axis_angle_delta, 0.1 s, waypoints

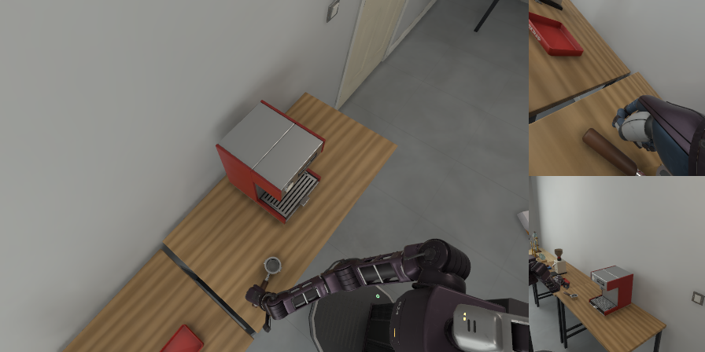R 537 73 877, 0 -1 -100, 99 -12 0, 0, tips 25 64 80, 15 58 105, 5 30 59, -8 29 54, -17 29 51. Base. Camera 418 90 2134, 19 -39 -90, -94 -33 -6

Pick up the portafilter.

position: 0.2 0.5 -0.2; rotation: -0.06 -0.18 -0.98 1.6; thumb: -0.1 0.6 -0.6; index: 0.1 -0.8 -0.1; middle: 0.0 -0.1 0.1; ring: 0.0 0.0 0.0; little: 0.1 -0.1 0.1
base: 0.0 0.0 0.0
